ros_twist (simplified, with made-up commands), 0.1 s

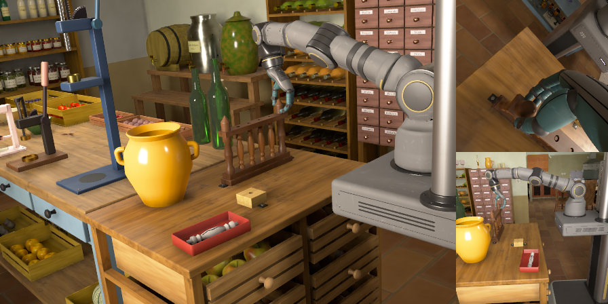R 579 -106 176, 39 -2 -92, -92 4 -39, 28, tips 13 18 105, 18 60 106, 3 59 105. Base. Camera -444 978 506, 73 -62 -30, -66 -74 -10

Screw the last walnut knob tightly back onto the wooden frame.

twist: {linear: {x: -0.002, y: -0.008, z: 0.002}, angular: {x: 0.00, y: -0.06, z: 2.05}}
gripper: {position: 0.033}
thumb: {thumb_x: 0.000, thumb_y: 0.000, thumb_z: 0.000}
index: {index_x: 0.000, index_y: 0.000, index_z: 0.000}
middle: {middle_x: 0.000, middle_y: 0.000, middle_z: 0.000}
cmd_vel: {linear: {x: 0.000, y: 0.000}, angular: {z: 0.00}}
